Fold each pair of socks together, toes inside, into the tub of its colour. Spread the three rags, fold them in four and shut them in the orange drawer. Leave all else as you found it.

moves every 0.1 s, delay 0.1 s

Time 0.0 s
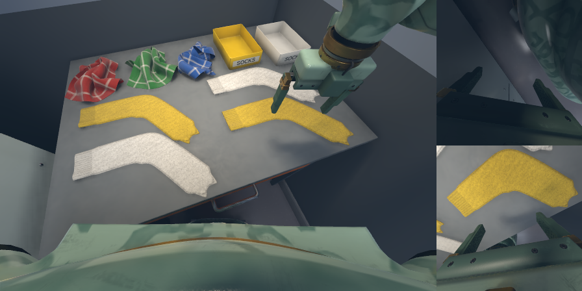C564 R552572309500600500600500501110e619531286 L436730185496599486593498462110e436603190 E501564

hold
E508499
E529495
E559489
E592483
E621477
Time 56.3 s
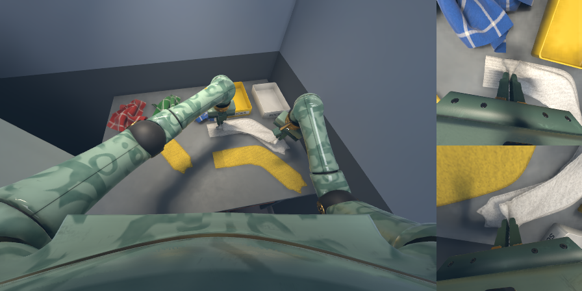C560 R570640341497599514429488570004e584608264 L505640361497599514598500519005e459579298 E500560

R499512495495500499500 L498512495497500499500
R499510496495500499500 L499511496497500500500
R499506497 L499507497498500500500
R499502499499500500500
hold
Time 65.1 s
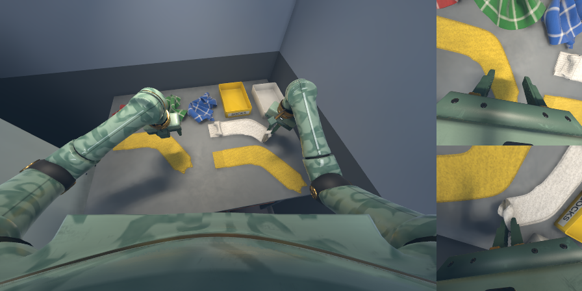C560 R560633346489599508420487558008e580603274 L456625334495597526598500518060e403588277 E500560

hold
hold
hold
R500500500
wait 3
R496498503499497498500
R492497507498494497500
R489497509497493496500
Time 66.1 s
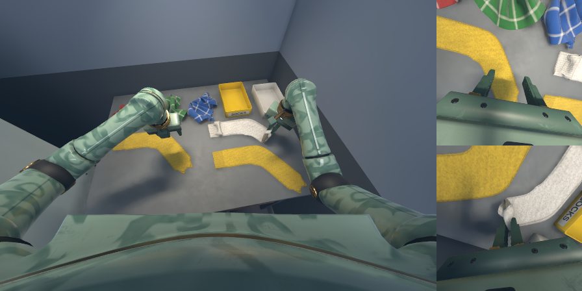C560 R559633347490599507419487557008e580603276 L456625334495597526598500518060e403588277 E500560

R488498508497493496500
R487499508498493496500
R487499507498493496500
R487500507497493494500
R486502508496494492500
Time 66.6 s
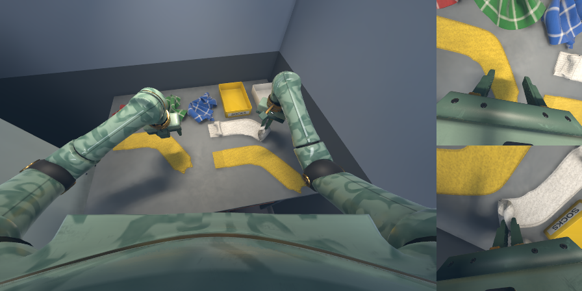C560 R553633351497600502411496546008e575598283 L456625334495597526598500518060e403588277 E500560

R484505508496494492500
R483506508497494492500
R485507506497494491500
R486507505497495492500
R488507504497496493500
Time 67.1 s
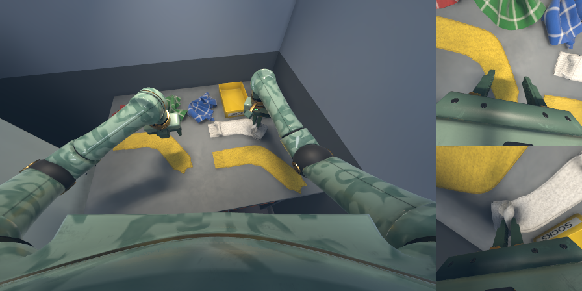C560 R544635355512599495408513536008e566592291 L456625334495597526598500518060e403588277 E500560

R490507504498498494500
R491508503498498494500
R492508502498498494500
R493508502498498494500
R494507502499499495500
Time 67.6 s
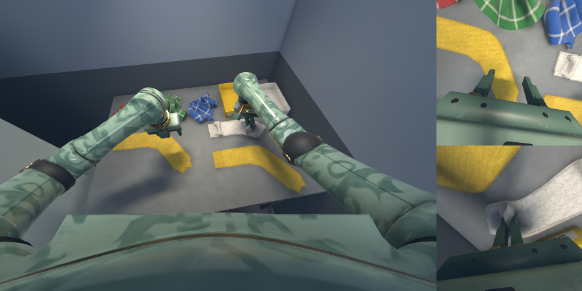C560 R539640357525596491408526530008e558585296 L456625334495597526598500518060e403588277 E500560

R497505501499499497500
hold
hold
hold
R498499500501500502507
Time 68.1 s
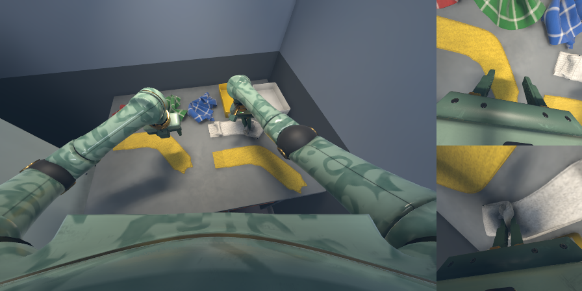C560 R538642358530595490409531528008e554582298 L456625334495597526598500518060e403588277 E500560

R496499501502500504523
R495500501502501504500
R493501501501501504515
R492500502501500505500
R492500503502499505500
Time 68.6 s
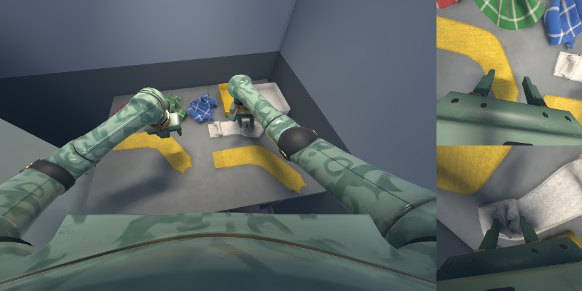C560 R536642358524597492408526530046e555583298 L456625334495597526598500518060e403588277 E500560

R492500503502499505500
R490500504501499505503
R489500505501499504500
R488500504502499504500
R487500503502498505500
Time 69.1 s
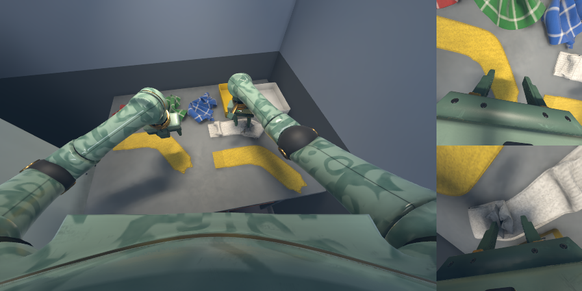C560 R531642360516599494406517529049e554582298 L456625334495597526598500518060e403588277 E500560

R487499502501498505503
R486496500501494505500
R484493498501491505500
R483490496501490505500
R481487495501489505504
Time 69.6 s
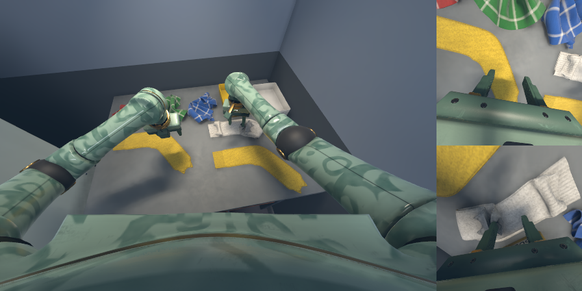C560 R523641361508600498402508521052e553582298 L456625334495597526598500518060e403588277 E500560

R480488494501489505500
R480491495500489504500
R480495495499490503500
R480498496497490501500
R480500496497491500500
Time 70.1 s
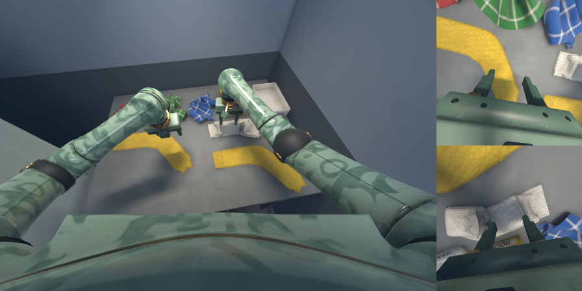C560 R513636358500600499400500501056e551583297 L456625334495597526598500518060e403588277 E500560

R479501496497491500500
R479502495497491500500
R480502495497491500500
R487501497498494500500
hold
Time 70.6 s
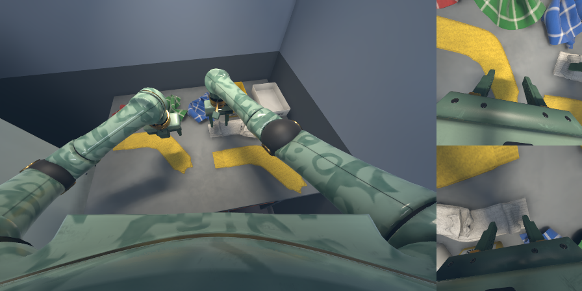C560 R502637356501600493401500484056e541576299 L456625334495597526598500518060e403588277 E500560

hold
hold
hold
R499505500502500499500
R498511501504500499500
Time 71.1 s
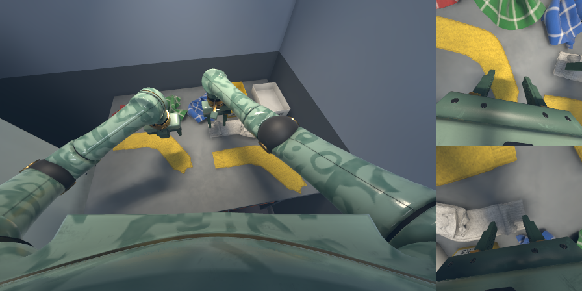C560 R501637356502600493402500482056e539574299 L456625334495597526598500518060e403588277 E500560

R498513501505500499500
R499512501505500499500
R499510500504500499500
R500510500
R500509499
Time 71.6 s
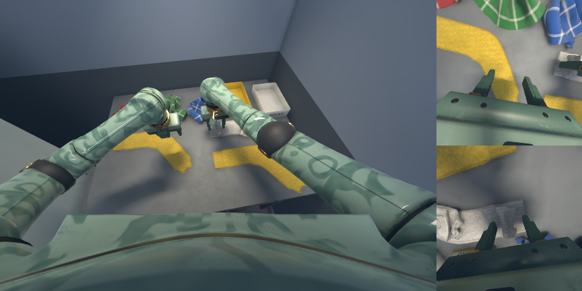C560 R500643356504600500402504482056e539577297 L456625334495597526598500518060e403588277 E500560

R500508499
R500508499
R500507500
hold
R501505499
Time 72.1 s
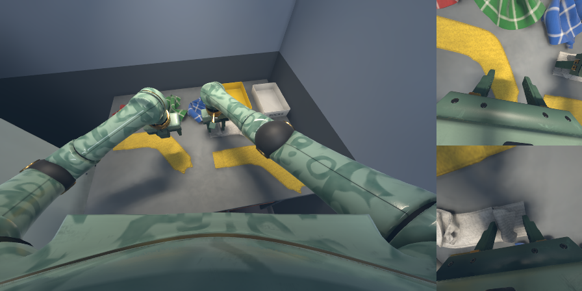C560 R500647357503600501402503482055e537576298 L456625334495596526598500518060e403588277 E500560

hold
hold
hold
hold
R503505499499500499494
R504504500499500499487
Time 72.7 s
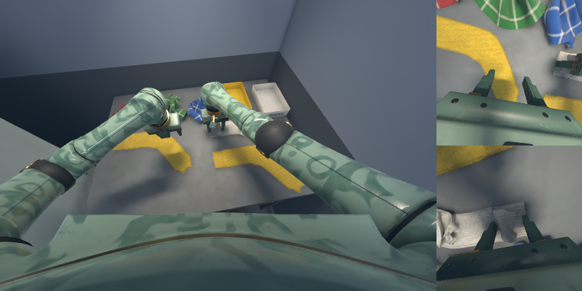C560 R500647357503600501402503482055e537576298 L456625334495596526598500518060e403589277 E500560

R506504500
R506504499500500499493
R507504499
R507504499500500499492
R507504500
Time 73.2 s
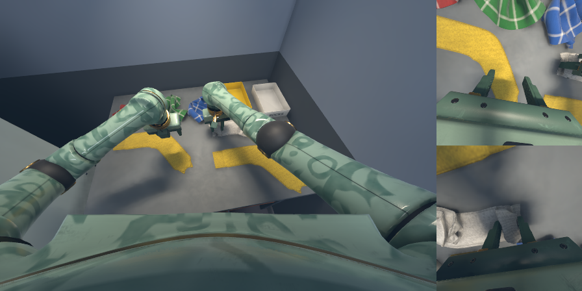C560 R501647357503600500402503482036e539577298 L456625334495597526598500518060e403588277 E500560

R506504499500501499494
R506504499
R506504499499500499493
R507504500
R507504500500500500493
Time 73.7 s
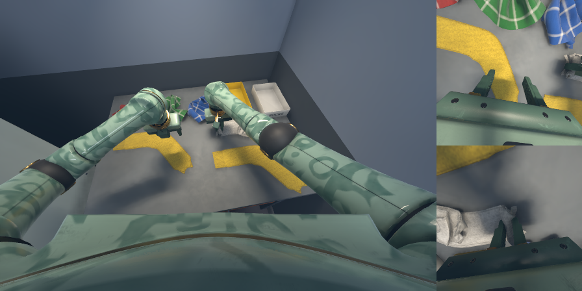C560 R503647357503600501402503482015e541578298 L456625334495596526598500518060e403588277 E500560

R507504499500500500493
R506504499
R504504499
hold
hold
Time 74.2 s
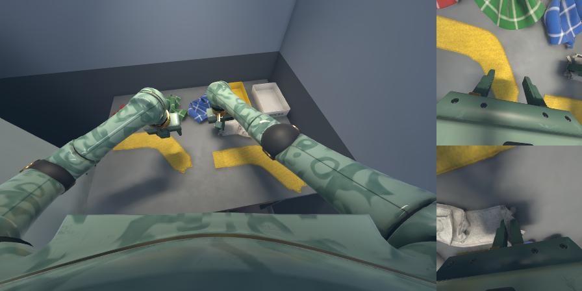C560 R505647358503600501402503482009e543579297 L456625334495597526598500518060e403588277 E500560

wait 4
R505494499500501497500
R507484500500502496500
R506478501501502495500
R507478501501501495500
R509481501500502497500
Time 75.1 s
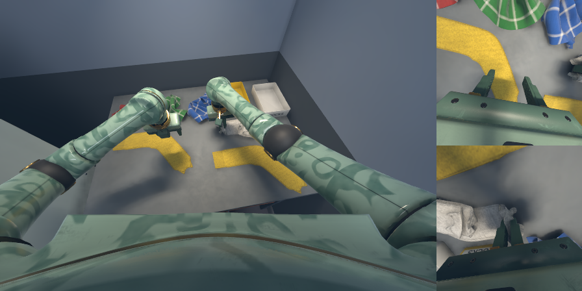C560 R507642358508600501402508484008e544580297 L456625334495597526598500518060e403588277 E500560

R511483501500503499500
R512485501500504500500
R514486502500504500500
R516488502500504500500
R516490502500504500500
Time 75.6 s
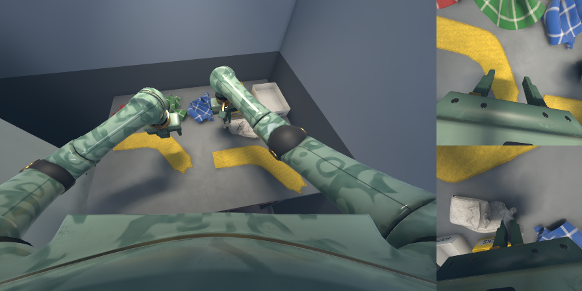C560 R513633359510599501401510489008e548581297 L456625334495597526598500518060e403588277 E500560

R517492501500506502500
R516493501500507505500
R516494500500507506500
R517495500500507506500
R519496500500507506500
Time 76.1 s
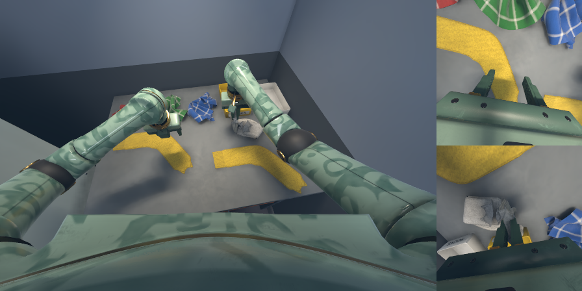C560 R521628360504600500400504499008e555585297 L456625334495597526598500518060e403588277 E500560

R518497500500507506500
R511499499
R504500499
hold
hold
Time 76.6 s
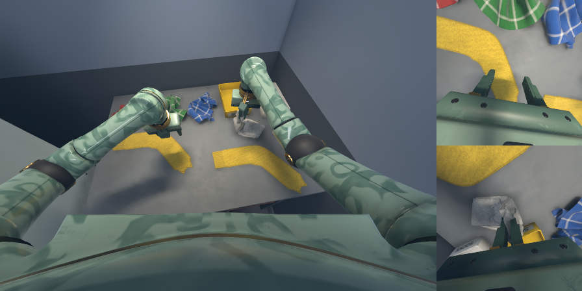C560 R528627360497600500400497508008e560588295 L456625334495597526598500518060e403588277 E500560

hold
hold
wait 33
R509502498500503503500
R518505497501506507500
R522508496502508508500
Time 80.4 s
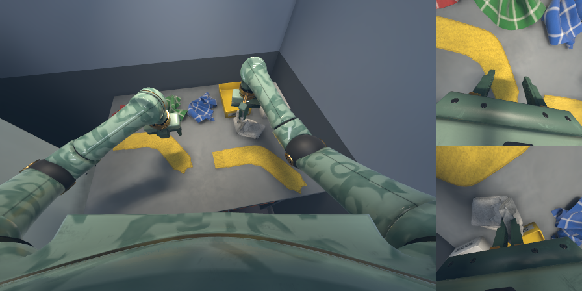C560 R529628360496600500401496509008e562588294 L456625334495597526598500518060e403588277 E500560

R521508497502508508500
R518508497501507508500
R516508496501506507500
R514508496501505506500
R513508496501504505500
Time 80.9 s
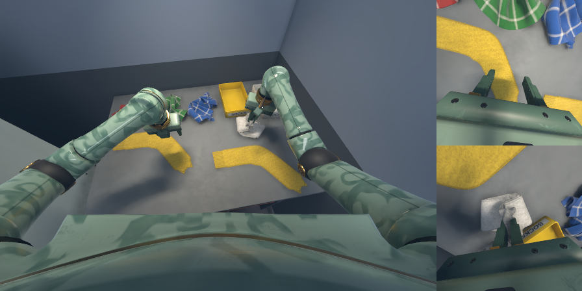C560 R540632358481598504404481522008e572595288 L456625334495597526598500518060e403588277 E500560

R513510496501503505500
R512510497502502505500
R511510497502502504500
R509510496501503504500
R508510496501503505500
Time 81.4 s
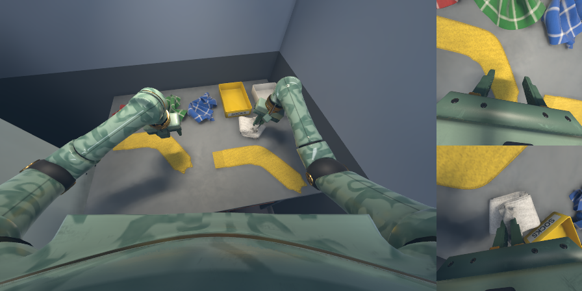C560 R546637357473596508408472526008e577598283 L456625334495597526598500518060e403588277 E500560

R507510496501502504500
R504506498501501502500
hold
hold
hold
